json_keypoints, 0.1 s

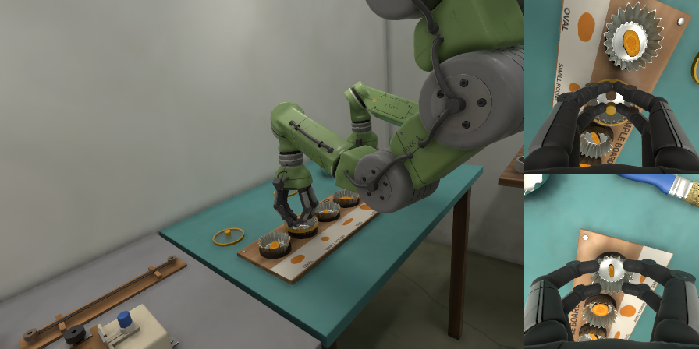R 432 -224 66, 2 -6 -100, -96 -30 0, 29, tips 18 -22 130, 18 22 130, -18 22 130, -18 -22 130. L 417 133 58, -2 7 -100, 95 30 0, 0, tips 19 9 144, 18 -7 144, -18 -14 145, -18 14 145. Base. Camera -82 623 413, 74 -60 -30, -66 -74 -15
{"right": {"points": [429.5, -216.5, 185.9, 455.1, -216.4, 66.1, 408.6, -230.8, 66.1], "thumb": [18.3, -22.4, 130.1], "index": [18.4, 22.3, 130.2], "middle": [-18.4, 21.5, 130.4], "ring": [-18.4, -22.4, 130.4]}, "left": {"points": [418.7, 124.7, 177.3, 426.2, 135.6, 57.6, 407.2, 129.6, 57.5], "thumb": [18.5, 8.7, 144.2], "index": [18.4, -7.1, 143.6], "middle": [-18.4, -14.3, 144.7], "ring": [-18.4, 13.8, 144.8]}, "base": [0.0, 0.0, 0.000]}

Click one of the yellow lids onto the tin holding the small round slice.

{"right": {"points": [430.7, -216.4, 185.8, 456.4, -216.3, 66.1, 409.6, -230.9, 66.1], "thumb": [18.3, -22.3, 130.1], "index": [18.4, 22.8, 130.2], "middle": [-18.4, 21.6, 130.3], "ring": [-18.4, -22.5, 130.3]}, "left": {"points": [420.2, 123.6, 186.3, 427.1, 136.2, 66.7, 408.0, 130.2, 66.6], "thumb": [18.5, 5.9, 142.6], "index": [18.4, -2.3, 142.1], "middle": [-18.4, -2.3, 141.6], "ring": [-18.4, 3.3, 141.9]}, "base": [0.2, 0.0, 0.000]}
